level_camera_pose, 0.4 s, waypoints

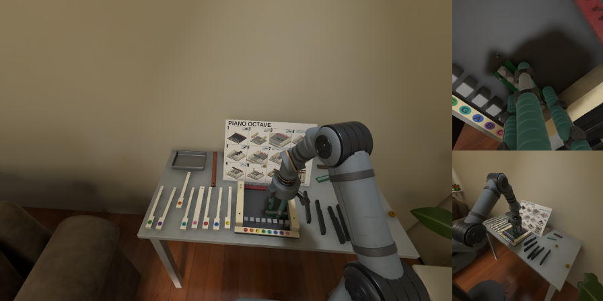R 217 769 482, -1 100 0, 9 0 100, 43. Base. Camera 800, 0 67 75, 100 0 0
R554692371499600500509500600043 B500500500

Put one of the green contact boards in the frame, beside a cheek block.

R554692371499600500509500600053
